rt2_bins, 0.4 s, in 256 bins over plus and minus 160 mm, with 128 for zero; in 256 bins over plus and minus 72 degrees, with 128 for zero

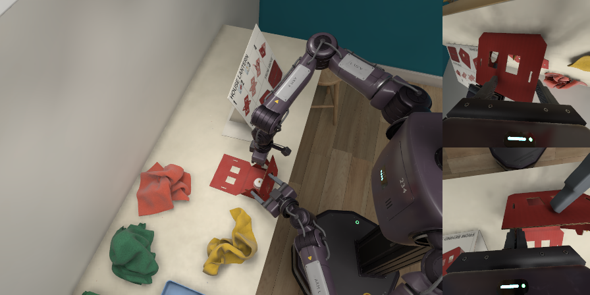R 470 -202 67, 0 0 -100, 30 95 0, 1. L 462 -91 90, 60 -70 -39, 68 70 -22, 80. Base. Camera 505 362 1130, 10 -50 -86, -99 -9 -7

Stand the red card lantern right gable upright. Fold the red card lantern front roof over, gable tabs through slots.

0 128 128 128 128 128 128 255 128 127 128 128 128 128 69 128 128 128
